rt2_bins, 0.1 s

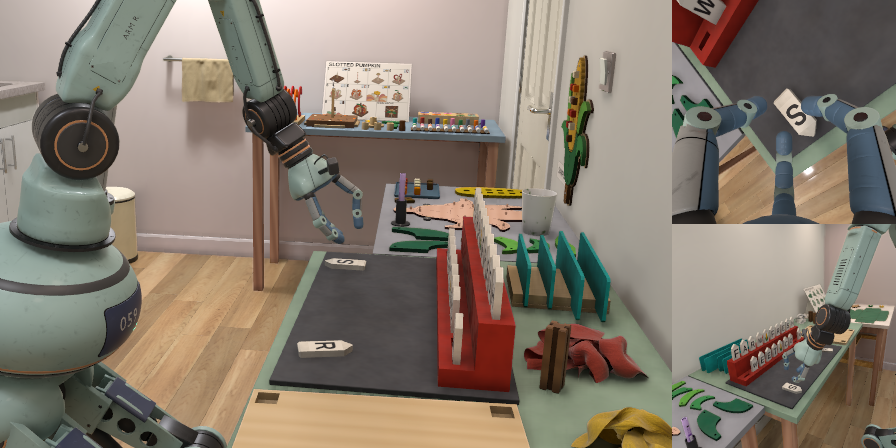R 378 182 816, 56 -3 -83, -81 -22 -54, 39, tips 0 -27 147, 24 14 147, -24 14 146. Base. Camera 527 -1133 1204, -12 95 -27, 99 13 2

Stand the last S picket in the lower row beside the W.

0 126 130 124 136 131 120 185 128 128 128 128 128 128 128 128 128 128 128 128
